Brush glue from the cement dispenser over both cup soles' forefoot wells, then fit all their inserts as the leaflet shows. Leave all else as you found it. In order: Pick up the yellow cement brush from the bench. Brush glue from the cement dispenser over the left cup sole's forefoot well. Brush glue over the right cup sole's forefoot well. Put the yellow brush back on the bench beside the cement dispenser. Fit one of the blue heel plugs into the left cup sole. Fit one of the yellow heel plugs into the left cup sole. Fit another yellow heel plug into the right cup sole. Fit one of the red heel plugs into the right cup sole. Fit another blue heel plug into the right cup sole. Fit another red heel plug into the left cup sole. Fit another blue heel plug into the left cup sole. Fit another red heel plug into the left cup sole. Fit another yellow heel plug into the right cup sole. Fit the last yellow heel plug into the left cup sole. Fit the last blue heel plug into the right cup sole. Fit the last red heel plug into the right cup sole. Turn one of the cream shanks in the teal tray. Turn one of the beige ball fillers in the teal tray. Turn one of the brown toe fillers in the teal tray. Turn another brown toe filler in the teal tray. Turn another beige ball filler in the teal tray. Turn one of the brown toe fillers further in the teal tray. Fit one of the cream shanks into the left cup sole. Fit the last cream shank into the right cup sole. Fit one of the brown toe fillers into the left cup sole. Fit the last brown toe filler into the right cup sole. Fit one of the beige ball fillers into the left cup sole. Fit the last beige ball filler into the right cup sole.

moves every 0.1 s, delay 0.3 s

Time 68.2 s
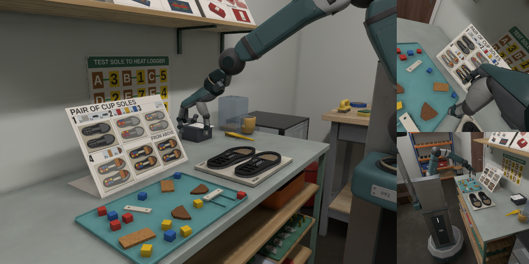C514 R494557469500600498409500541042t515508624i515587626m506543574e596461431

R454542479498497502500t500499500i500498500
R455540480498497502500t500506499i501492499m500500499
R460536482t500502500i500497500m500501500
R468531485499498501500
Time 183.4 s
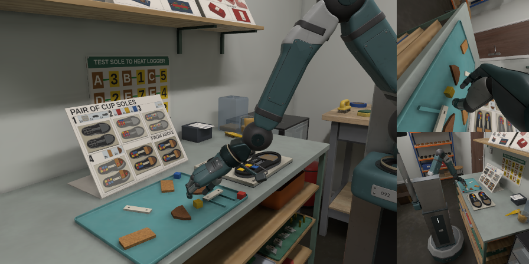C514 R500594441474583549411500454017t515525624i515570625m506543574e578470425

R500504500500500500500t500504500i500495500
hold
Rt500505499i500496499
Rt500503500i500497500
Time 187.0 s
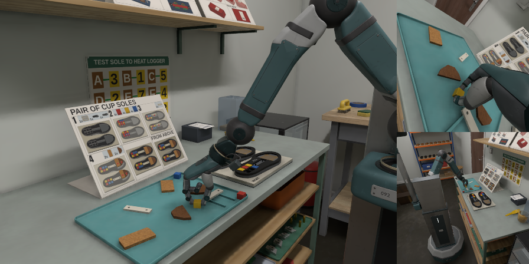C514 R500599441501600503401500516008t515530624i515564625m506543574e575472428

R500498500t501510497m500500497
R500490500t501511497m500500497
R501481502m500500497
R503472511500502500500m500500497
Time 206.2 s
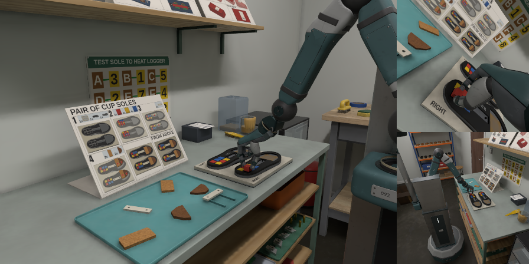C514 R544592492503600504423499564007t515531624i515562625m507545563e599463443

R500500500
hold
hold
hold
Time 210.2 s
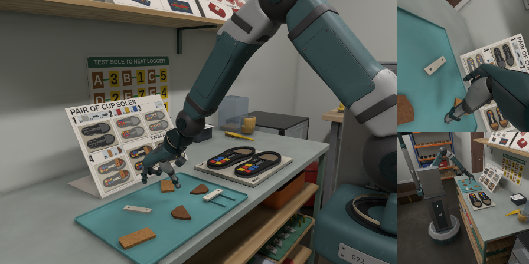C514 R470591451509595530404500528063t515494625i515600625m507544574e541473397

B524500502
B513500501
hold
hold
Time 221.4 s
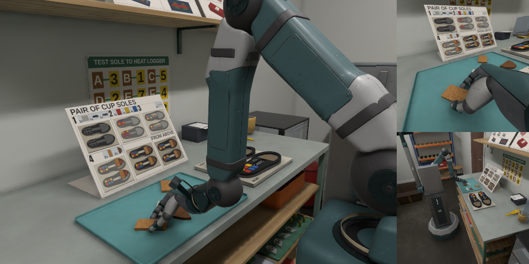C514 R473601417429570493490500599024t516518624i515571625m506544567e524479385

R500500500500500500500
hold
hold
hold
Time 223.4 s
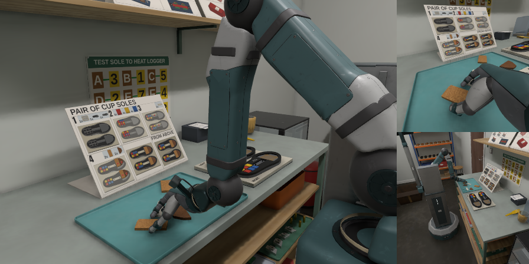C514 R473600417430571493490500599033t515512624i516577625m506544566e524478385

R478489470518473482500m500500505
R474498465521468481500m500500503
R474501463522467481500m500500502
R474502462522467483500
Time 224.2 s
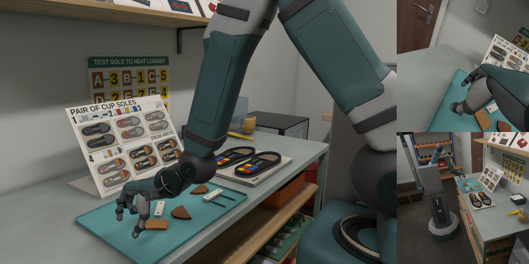C514 R460591397469595498426477563031t515515624i515578625m506544574e529467368

R477504460524465488500
R478504461524465490500
R479504462523466491500
R483504467518472493500
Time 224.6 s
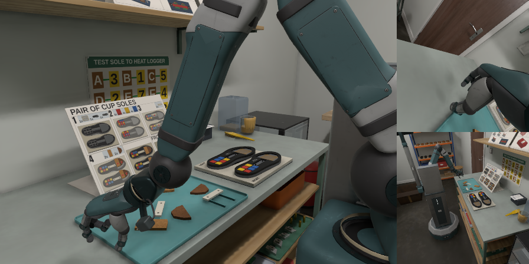C514 R451593383484597521402482511031t515515624i515578625m506544574e526468361

R488503476513481495500
R493502486507489498500
hold
R499500497
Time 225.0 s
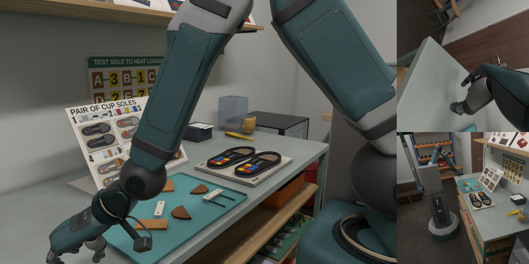C514 R443594370482589542407497465031t515515624i515578625m506544574e522469355

hold
R500500499500500500500
hold
R500500500
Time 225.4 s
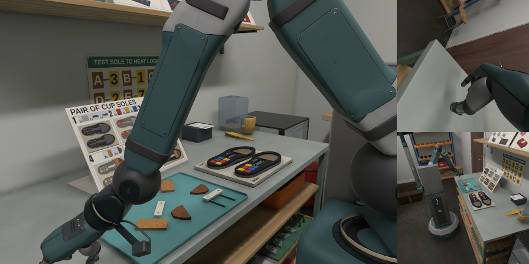C514 R442594368480587544409500459031t515515624i515578625m506544574e520470354

B497500500
B488500499
B475500498
B463500496
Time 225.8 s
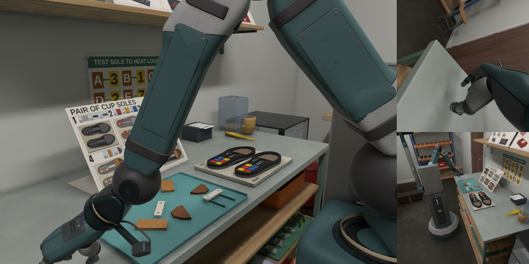C514 R442594368480587544409500458031t515515624i515578625m506544574e520470353

B453500495
B445500495
B438500494
B434500493
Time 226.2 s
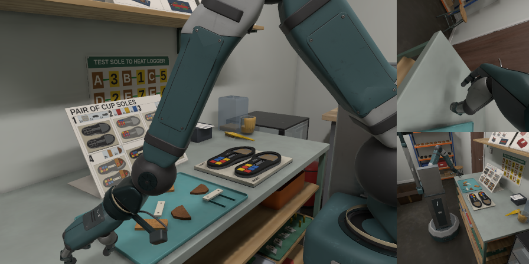C514 R449594378480587545409500459031t515515624i515578625m506544574e526470361

B433501493
B434501494
B438500495
B444500497
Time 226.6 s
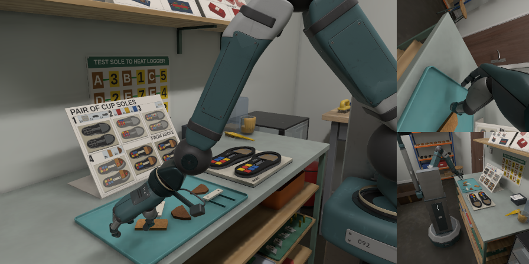C514 R466594401481587545408500461031t515515624i515578625m506544574e542470381

B452500495
B462500496
B474500498
B486500499
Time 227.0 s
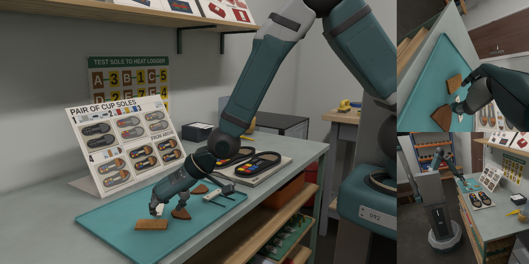C514 R482594422481587545407500462031t515515624i515578625m506544574e558470402

hold
hold
hold
hold
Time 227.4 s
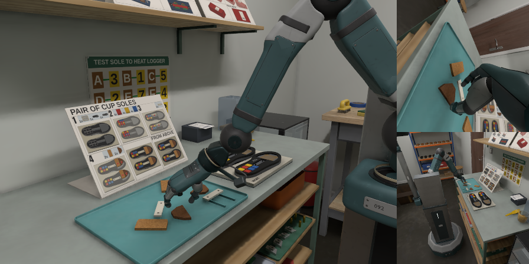C514 R489594430482587545407500463031t515515624i515578625m506544574e566470412

hold
hold
hold
hold
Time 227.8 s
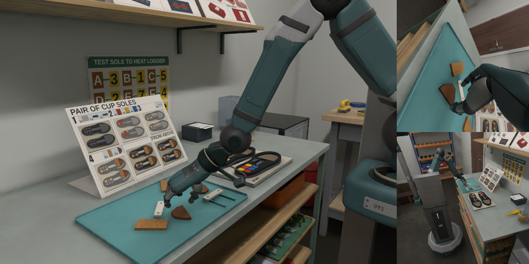C514 R488594430482587545407500463031t515515624i515578625m506544574e566470412

hold
hold
hold
R494500493500498500500t500498500i500503500
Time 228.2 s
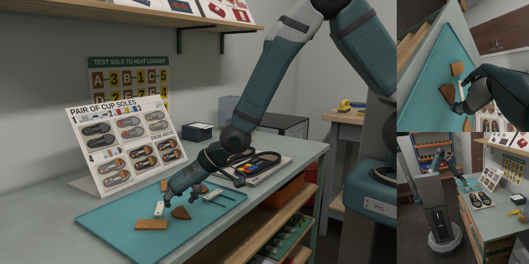C514 R488594430482587545407500463031t515515624i515578625m506544574e566470412

R486500484501495500500
R476500472502491501500i500502500
R470500464502489501500
R473500466502491501500
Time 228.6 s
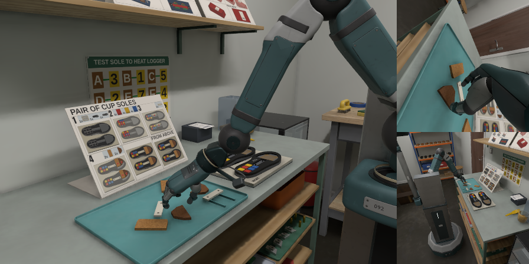C514 R487594428481587545408500461032t515514624i515579625m506544574e566470412

R481500475501494501500
R490500486500497501500
hold
hold
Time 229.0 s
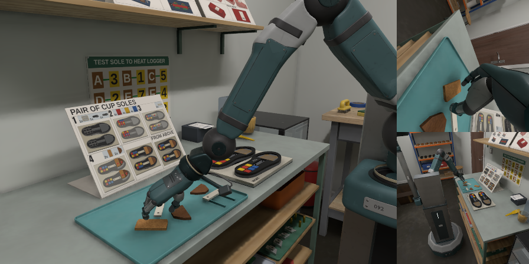C514 R476594416474586545414501449034t515513624i515581625m506544574e561473407

hold
hold
B499500500
B490500500
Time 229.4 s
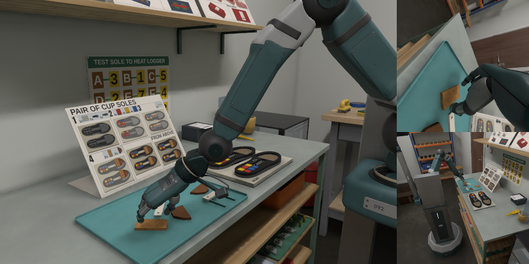C514 R474594413473585544415500448034t515513624i515581625m506544574e560474406

B475500500
B460500499
B454500499
B457500499
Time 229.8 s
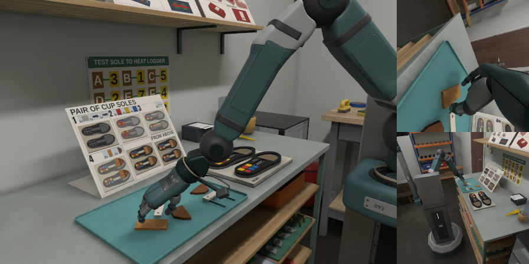C514 R475595415473585544415500448034t515513624i515581625m506544574e561474407

B470500500
B487500500
hold
hold
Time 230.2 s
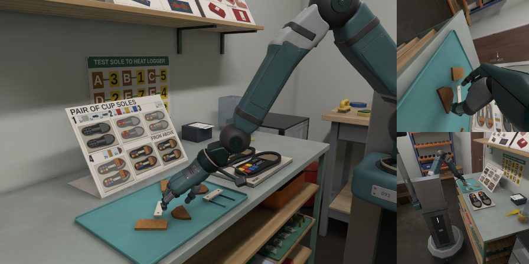C514 R487594429473585544415500448034t515513624i515581625m506544574e572474420

hold
hold
hold
hold
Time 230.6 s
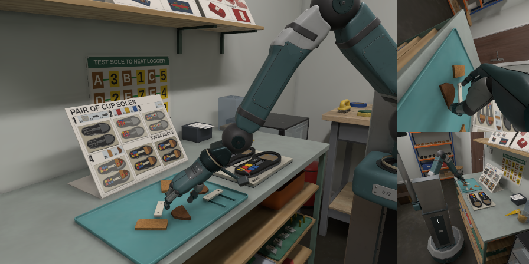C514 R488594430473585544415500448034t515513624i515581625m506544574e574474422

hold
hold
hold
hold
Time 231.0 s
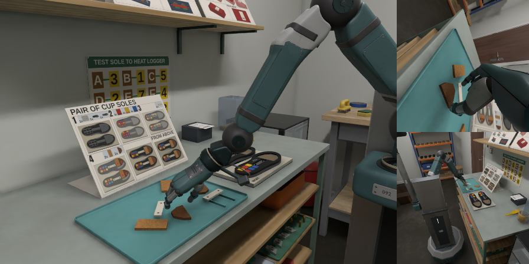C514 R488594430473585544415500448034t515513624i515581625m506544574e574474422

hold
R500507500
R500513499
R499516499
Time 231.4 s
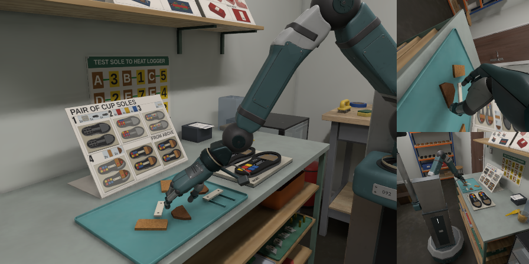C514 R488594430473585544415500448034t515513624i515581625m506544574e574474422

R500514499t500505500i500495500
R500508500
Rt500505500i500495500
Rt501504500i500495500
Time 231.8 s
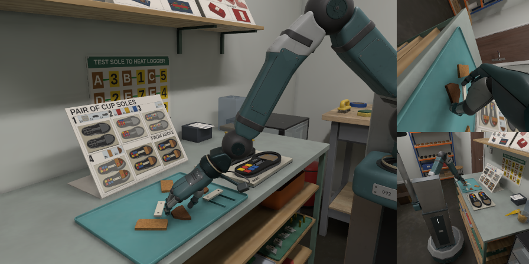C514 R488599430473586544415500448034t515513624i515581625m506544574e571477422

Rt501504500i500495500
Rt501504500
Rt501503500i501497500
Rt501506499i501494499m500500497
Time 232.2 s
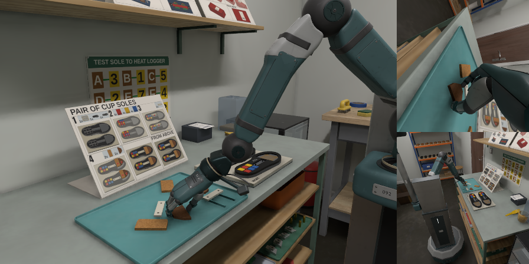C514 R488601430473585544415500448026t514518624i515574625m506544574e570478422

hold
Rt501507499i501492499m500500497
Rt501504499i501495499m500500497
R499500500496504498500m500500497
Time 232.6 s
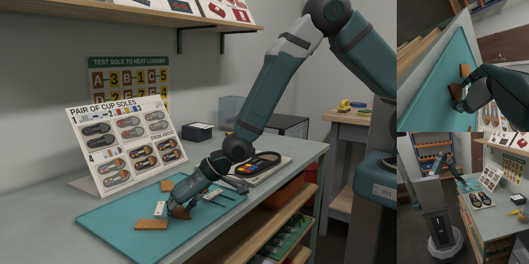C514 R488601430473585544415500448023t515520624i515573625m507544572e570478422

R498500501491509495500m500500497
R498500502486515493500t501504500i500496500
R498500503483520493500i500497500
R498500504481523494500
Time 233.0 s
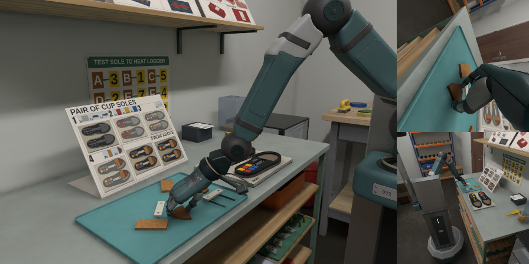C514 R488600430476588542413499451023t515519624i516572625m507544569e570478422

R498501504481524495500
R499501504482524497500t502506499i500495499
R500501504482524499500i500494499
R500501504482525500500t502507499m500500499
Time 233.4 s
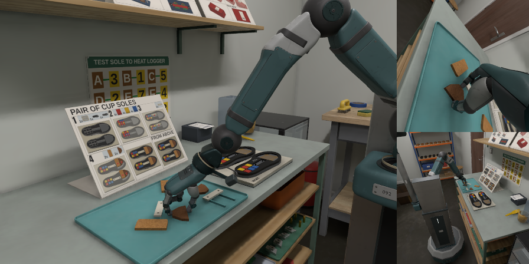C514 R488600430494597523402499478023t514520624i515572625m507544567e570478424

R500501504483525502500i501493499m500501498
R501502504483524504500
R502502504483524506500m500500498
R503502503483524507500m500500499
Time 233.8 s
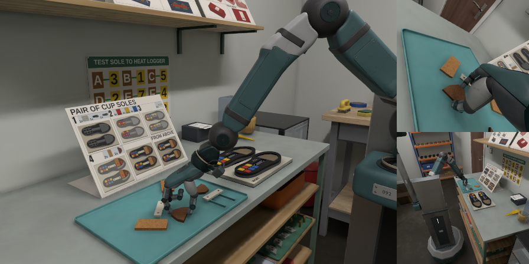C514 R488600430499600498401500514023t515520624i515572625m507544567e570478425

R503502503483523509500
R503503503483522511500
R504503503483521512500
R504503502485517512500
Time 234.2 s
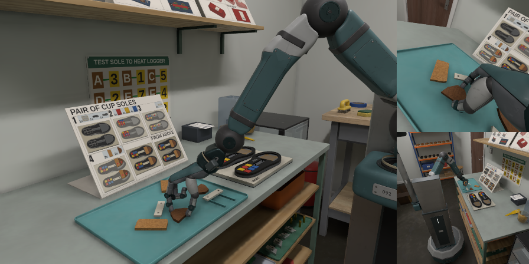C514 R488600431486596475412499547023t514520624i515572625m507544565e570478427

R503503501489512510500
R501502501494507506500
hold
hold
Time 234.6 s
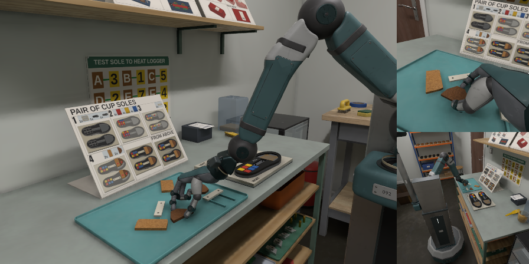C514 R488600431463585462427500569023t515520624i515572625m507545565e570479428

hold
Rt500503500i500497500
Rt499500500i500499500
Rt500498500i500502500
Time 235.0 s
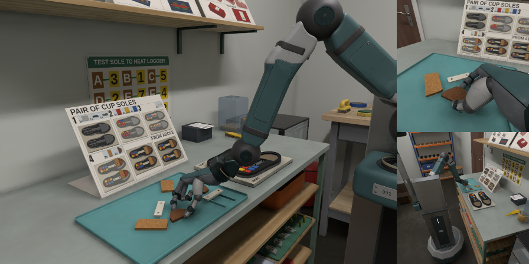C514 R488600431459582460430500572023t516520624i515571625m507545565e569480428

R500502500t500496500i500504500
Rt500495500i500505500
hold
Rt499496500i500504500
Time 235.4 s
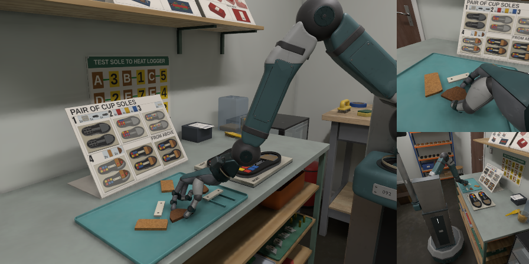C514 R488601431459582460430500572025t516519624i515573625m507545565e569480428

Ri500504500
hold
Rt498497500i499503500
R500495500
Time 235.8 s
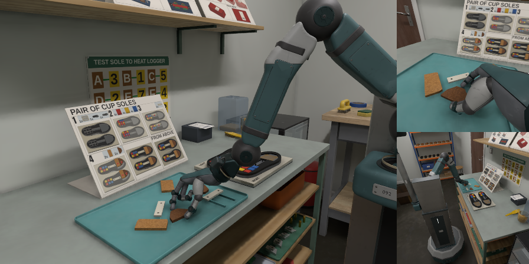C514 R488601431459582460430500572030t516515624i516576625m507545565e569480428

R501485500
R505479513504499497500t499500500i500502500m500499504
R514482535509498493500t500501500i500501500m500500506
R521488552513497490500m500500506
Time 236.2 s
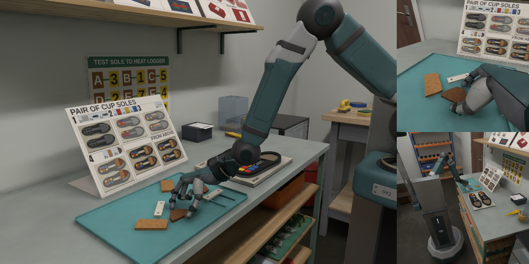C514 R488599431459582460430500572034t515513624i515579625m507545565e569479428

R524492560514496488500m500500505
R524494561513496487500t500499500i500501500m500499504
R523495558511496487500
R518499546508497490500
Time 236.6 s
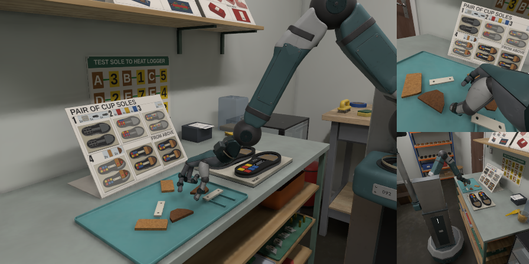C514 R495593447469590471428498569033t515514624i515580625m507544571e577473432

R511506529505498494500
R505509514
hold
hold
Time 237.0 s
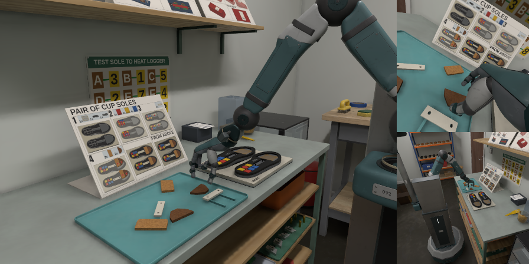C514 R503592468484597483425500566034t515513624i515581625m507543574e583470439

hold
hold
hold
hold
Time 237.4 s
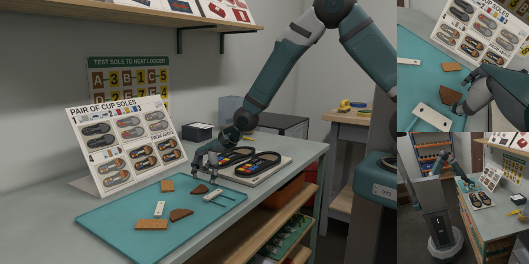C514 R504594470486598484424500565034t515513624i515581625m507543574e582472441

hold
R499499498503494498500t500505500i500495500
R498497496507488495500
R496494494510482493500i500495500
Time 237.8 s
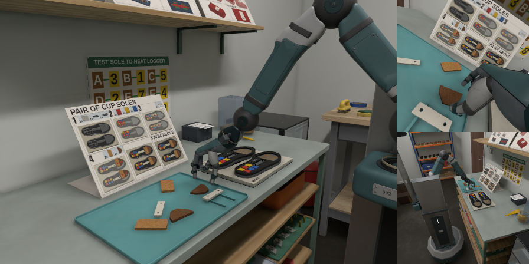C514 R504594470486598484424500565034t515513624i515581625m507543574e582472441

R496494492512479492500t500504500i500495500
R497501494510483494500t500504500i500495500
R498507496505490497500i500495500
R499507498502496499500t500504500i500495500
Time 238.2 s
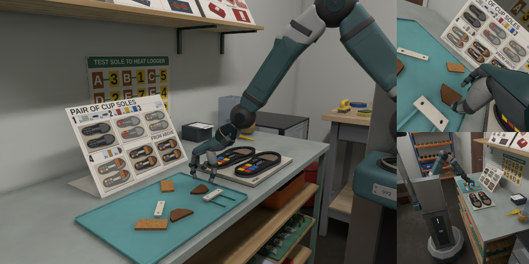C514 R504593469496600493413500550027t515517624i515576625m507543574e582471440

Rt500504500i500495500
Ri500495500
Rt500504500i500495500
Rt500504500i500495500
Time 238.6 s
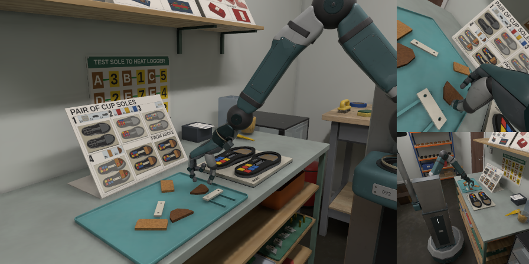C514 R503594468500600501407500538020t515521624i515570625m507543574e581472439

Rt500504500i500495500
Rt500504500i500494500
Rt500504500i501494500
Rt500504500i501495500
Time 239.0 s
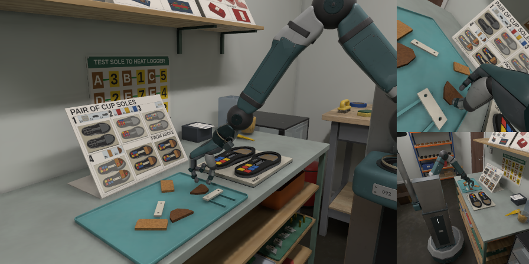C514 R503594467500600500407500538012t515526624i515564626m507543574e581472439

Rt500504500
Rt500504500
Rt500504500
Rt500505500
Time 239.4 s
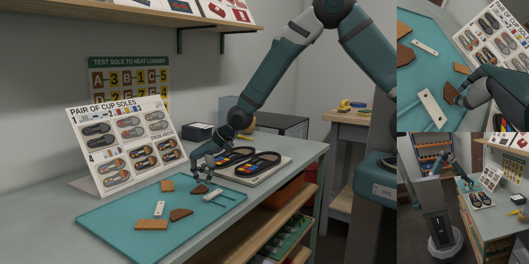C514 R503594467500600500407500538005t515530624i516557626m507543574e581472439

R500502499t500501500i500498500
R499505497t500504498i501494498m500500498
R498509496t500502500i499500500m500501500
R499510498i500502500
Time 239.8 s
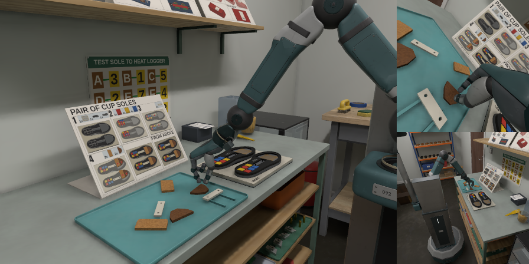C514 R503595467500600500407500538000t515535624i516557626m507543574e581472439

R500509500
R500506500i500501500
R499503500
R495503502
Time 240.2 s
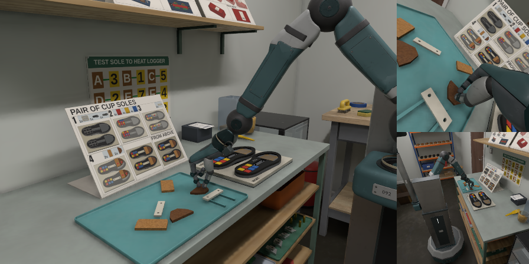C514 R503598466500600500407500538000t516537624i516556625m507544574e579474440

R490503505
R486503507i499501501
R485503508t499501500i499502501
R487503507
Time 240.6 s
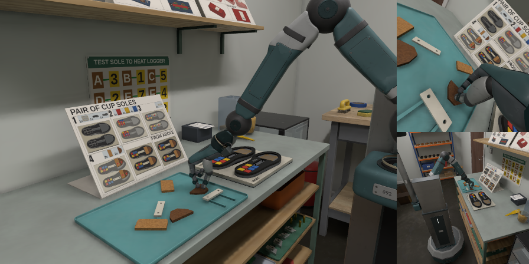C514 R501598467500600500407500538000t515537624i516555625m507544574e578474440

R489503506500501500500
hold
Ri500500499
hold
